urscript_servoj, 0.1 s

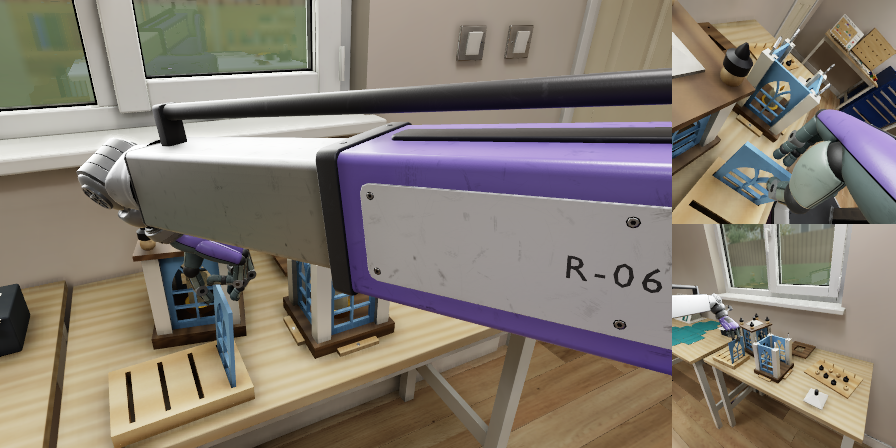R joints -31 81 224 -30 -97 118, 667 260 169, -1 5 -100, 7 -100 -5, 21, tips 15 29 122, 23 65 123, 6 66 123, -9 31 78, -18 32 70. Torso joints 708. Base. Camera 107 312 550, 82 -35 -44, -39 -92 1
servoj([-0.5416, 1.4109, 0.224, -0.5235, -1.6924, 2.0532])
rq_move(196)
set_thumb([0.015, 0.029, 0.122])
set_index([0.023, 0.065, 0.123])
set_middle([0.006, 0.066, 0.123])
set_ring([-0.009, 0.031, 0.078])
set_little([-0.018, 0.032, 0.070])
set_torso([0.708])
set_base([0.000, 0.000, 0.0000])

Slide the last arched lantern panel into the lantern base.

servoj([-0.5412, 1.4001, 0.225, -0.5230, -1.6824, 2.0581])
set_index([0.023, 0.066, 0.123])
set_middle([0.006, 0.065, 0.123])
set_ring([-0.009, 0.031, 0.077])
set_little([-0.018, 0.032, 0.071])
set_base([0.000, 0.000, -0.0001])
